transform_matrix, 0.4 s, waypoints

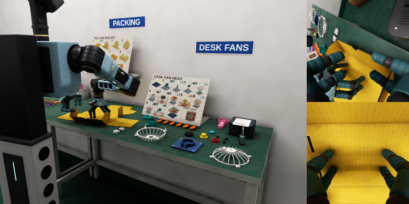R 424 -23 16, 0 0 -100, 0 100 0, 85, tips 19 -51 131, 19 50 131, -19 51 130, -19 -50 131. L 311 64 96, -16 -74 -65, -20 67 -72, 41, tips 19 28 113, 19 -29 113, -19 -29 113, -19 29 113. Base. Camera -736 -784 455, 92 32 -24, 33 -94 0
right matrix: -1.000 -0.003 0.002 0.424 -0.003 1.000 -0.001 -0.023 -0.002 -0.001 -1.000 0.016; gripper: 0.085; thumb: 0.019 -0.051 0.131; index: 0.019 0.050 0.131; middle: -0.019 0.051 0.130; ring: -0.019 -0.050 0.131
left matrix: -0.965 -0.202 -0.164 0.311 -0.014 0.669 -0.743 0.064 0.260 -0.715 -0.649 0.096; gripper: 0.041; thumb: 0.019 0.028 0.113; index: 0.019 -0.029 0.113; middle: -0.019 -0.029 0.113; ring: -0.019 0.029 0.113
base: 0.000 0.000 0.000

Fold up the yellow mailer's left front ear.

right matrix: -1.000 -0.003 -0.002 0.423 -0.003 1.000 -0.001 -0.025 0.002 -0.001 -1.000 0.007; gripper: 0.084; thumb: 0.019 -0.050 0.131; index: 0.019 0.051 0.131; middle: -0.019 0.050 0.131; ring: -0.019 -0.049 0.132
left matrix: -0.966 -0.195 -0.168 0.369 -0.006 0.669 -0.744 0.063 0.257 -0.718 -0.647 0.094; index: 0.019 -0.028 0.113; middle: -0.019 -0.028 0.113
